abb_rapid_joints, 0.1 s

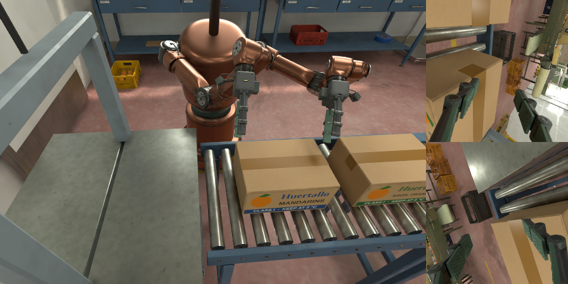R joints 100 -11 -1 71 -24 -108 -60, 845 26 247, 74 -14 -66, -66 7 -75, 91. L joints 64 65 0 87 -111 70 89, 850 343 219, 83 -28 -48, 46 -15 88, 65. Torso joints 114. Camera 1382 -111 740, -71 7 -71, 8 100 1
T_ROB_R: MoveAbsJ [99.6,-10.8,-1.3,71.4,-24.2,-107.7,-60.2], vmax, fine, tool0;
T_ROB_R: g_MoveTo 91.0;
T_ROB_L: MoveAbsJ [64.3,64.9,0.1,87.5,-111.3,70.3,89.4], vmax, fine, tool0;
T_ROB_L: g_MoveTo 64.7;
Set_torso [114.2];

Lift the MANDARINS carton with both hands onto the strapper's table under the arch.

T_ROB_R: MoveAbsJ [109.2,-5.1,11.8,54.4,-11.1,-106.0,-65.2], vmax, fine, tool0;
T_ROB_L: MoveAbsJ [63.5,64.0,0.1,86.6,-115.3,67.9,94.6], vmax, fine, tool0;
